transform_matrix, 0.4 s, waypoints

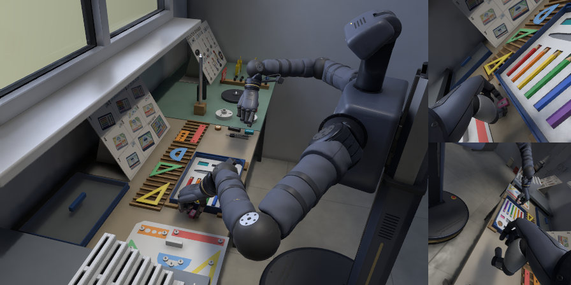R 450 -149 122, 1 0 -100, -25 97 0, 9, tips 18 30 106, 18 64 108, 7 44 74, -10 40 66, -21 39 60. L 439 304 17, 3 0 -100, -100 -10 -3, 6, tips 15 -31 124, 16 -60 125, 6 -44 72, -9 -40 64, -21 -39 58. Base. Camera -28 1054 816, 40 -75 -52, -87 -49 3
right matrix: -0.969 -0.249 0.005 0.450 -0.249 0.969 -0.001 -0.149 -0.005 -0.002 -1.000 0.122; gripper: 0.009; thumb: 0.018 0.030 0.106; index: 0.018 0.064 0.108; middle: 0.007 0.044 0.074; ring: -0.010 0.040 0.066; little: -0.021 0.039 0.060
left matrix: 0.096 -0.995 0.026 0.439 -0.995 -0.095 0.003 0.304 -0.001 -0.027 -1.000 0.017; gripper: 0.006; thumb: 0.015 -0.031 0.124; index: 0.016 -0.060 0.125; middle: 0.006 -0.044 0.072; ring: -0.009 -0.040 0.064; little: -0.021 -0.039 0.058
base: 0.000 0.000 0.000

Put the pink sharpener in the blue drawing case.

right index: 0.017 0.064 0.108; middle: 0.007 0.044 0.073; little: -0.022 0.039 0.059
left matrix: 0.095 -0.995 0.026 0.439 -0.995 -0.095 0.003 0.302 -0.001 -0.026 -1.000 0.034; gripper: 0.000; thumb: 0.016 -0.040 0.122; index: 0.016 -0.052 0.123; middle: 0.006 -0.044 0.068; ring: -0.009 -0.040 0.060; little: -0.020 -0.039 0.055
base: 0.000 0.000 0.001
